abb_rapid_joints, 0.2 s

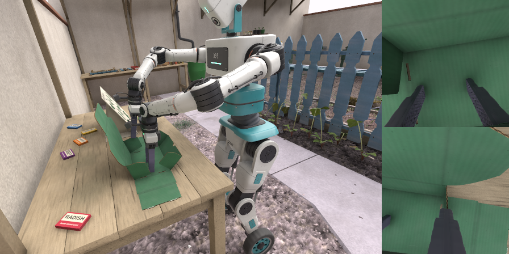R joints 96 20 -115 80 -91 62 -119, 568 -103 98, 22 0 -97, 1 -100 0, 0. L joints 77 18 -100 78 -107 70 -115, 526 72 16, 15 0 -99, -1 -100 0, 74. Torso joints 383. Base. Camera 572 837 510, -29 -87 -40, -93 35 -8
T_ROB_R: MoveAbsJ [96.3,19.9,-114.8,80.2,-91.4,62.3,-118.5], vmax, fine, tool0;
T_ROB_R: g_MoveTo 0.0;
T_ROB_L: MoveAbsJ [77.1,17.9,-100.4,77.9,-107.2,70.1,-115.4], vmax, fine, tool0;
T_ROB_L: g_MoveTo 74.3;
Set_torso [382.9];
Set_base [0.0,0.0,0.0];

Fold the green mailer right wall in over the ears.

T_ROB_R: MoveAbsJ [94.4,19.6,-115.6,79.6,-91.8,61.1,-118.7], vmax, fine, tool0;
T_ROB_L: MoveAbsJ [75.5,16.7,-101.4,75.4,-107.4,69.2,-116.4], vmax, fine, tool0;
T_ROB_L: g_MoveTo 75.9;
Set_torso [380.7];
Set_base [0.1,0.1,0.0];
